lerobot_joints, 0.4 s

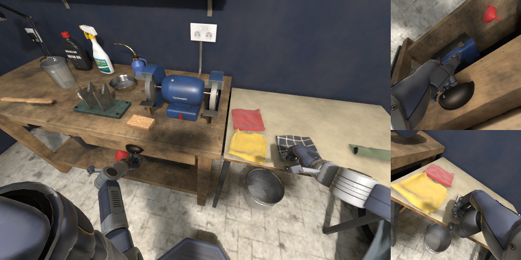R joints 76 91 -117 118 23 -34 84, 477 -257 890, 22 13 -97, 97 0 22, 24, tips 15 27 125, 21 66 126, 4 67 125, -13 66 121, -27 69 109. L joints 63 -2 -21 86 40 -45 125, 494 422 746, 100 9 0, 0 -1 100, 0, tips 64 -96 80, 20 -34 103, 6 -37 101, -8 -34 99, -22 -29 72. Torso joints 548. Base. Head 12 48. Camera 112 16 1407, 65 14 -74, 21 -98 0
{"right_j1.pos": 76.4, "right_j2.pos": 90.8, "right_j3.pos": -116.9, "right_j4.pos": 118.1, "right_j5.pos": 22.8, "right_j6.pos": -34.2, "right_j7.pos": 83.9, "right_grip.pos": 25, "right_thumb_x.pos": 15.1, "right_thumb_y.pos": 27.4, "right_thumb_z.pos": 124.5, "right_index_x.pos": 21.0, "right_index_y.pos": 66.2, "right_index_z.pos": 125.6, "right_middle_x.pos": 3.9, "right_middle_y.pos": 66.7, "right_middle_z.pos": 125.0, "right_ring_x.pos": -12.8, "right_ring_y.pos": 66.4, "right_ring_z.pos": 121.1, "right_little_x.pos": -27.5, "right_little_y.pos": 69.2, "right_little_z.pos": 109.5, "left_j1.pos": 62.7, "left_j2.pos": -1.7, "left_j3.pos": -21.3, "left_j4.pos": 86.2, "left_j5.pos": 40.5, "left_j6.pos": -45.4, "left_j7.pos": 124.8, "left_grip.pos": 0, "left_thumb_x.pos": 64.4, "left_thumb_y.pos": -95.6, "left_thumb_z.pos": 79.9, "left_index_x.pos": 19.9, "left_index_y.pos": -34.3, "left_index_z.pos": 103.4, "left_middle_x.pos": 5.6, "left_middle_y.pos": -37.2, "left_middle_z.pos": 101.2, "left_ring_x.pos": -8.5, "left_ring_y.pos": -33.8, "left_ring_z.pos": 98.5, "left_little_x.pos": -22.2, "left_little_y.pos": -29.2, "left_little_z.pos": 72.5, "t1.pos": 547.9, "forward.pos": 0.0, "left.pos": 0.0, "turn_left.pos": 0.0, "pan.pos": 12.0, "tilt.pos": 47.9}

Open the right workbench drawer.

{"right_j1.pos": 76.5, "right_j2.pos": 90.8, "right_j3.pos": -116.9, "right_j4.pos": 118.2, "right_j5.pos": 22.7, "right_j6.pos": -34.2, "right_j7.pos": 83.9, "right_grip.pos": 25, "right_thumb_x.pos": 15.0, "right_thumb_y.pos": 27.1, "right_thumb_z.pos": 124.0, "right_index_x.pos": 21.1, "right_index_y.pos": 66.7, "right_index_z.pos": 125.7, "right_middle_x.pos": 4.0, "right_middle_y.pos": 67.4, "right_middle_z.pos": 125.1, "right_ring_x.pos": -12.8, "right_ring_y.pos": 66.5, "right_ring_z.pos": 121.1, "right_little_x.pos": -27.4, "right_little_y.pos": 69.2, "right_little_z.pos": 109.5, "left_j1.pos": 64.0, "left_j2.pos": -3.9, "left_j3.pos": -19.4, "left_j4.pos": 87.8, "left_j5.pos": 42.3, "left_j6.pos": -47.4, "left_j7.pos": 121.2, "left_grip.pos": 0, "left_thumb_x.pos": 64.5, "left_thumb_y.pos": -95.5, "left_thumb_z.pos": 79.9, "left_index_x.pos": 18.9, "left_index_y.pos": -29.9, "left_index_z.pos": 100.7, "left_middle_x.pos": 5.1, "left_middle_y.pos": -31.8, "left_middle_z.pos": 98.3, "left_ring_x.pos": -7.5, "left_ring_y.pos": -30.9, "left_ring_z.pos": 93.7, "left_little_x.pos": -22.2, "left_little_y.pos": -29.1, "left_little_z.pos": 72.5, "t1.pos": 547.9, "forward.pos": 0.1, "left.pos": 0.0, "turn_left.pos": 0.0, "pan.pos": 11.9, "tilt.pos": 47.9}
